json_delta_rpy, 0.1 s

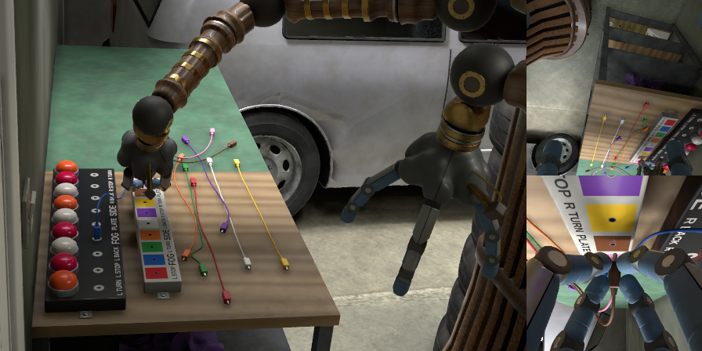R 737 -365 76, -1 -62 -78, 71 -56 44, 17, tips 0 -18 179, 17 0 179, 1 19 179, -19 -1 179. L 395 368 322, 5 -20 -98, 53 83 -15, 195, tips 0 110 179, 110 0 179, 0 -110 179, -110 0 179. Base. Camera 892 1336 885, -23 -88 -42, -97 21 10

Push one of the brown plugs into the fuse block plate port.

{"right": {"position": {"x": -0.3, "y": -0.2, "z": -0.8}, "grip": 0.01}, "left": {"position": {"x": -0.4, "y": 0.2, "z": 0.0}}}
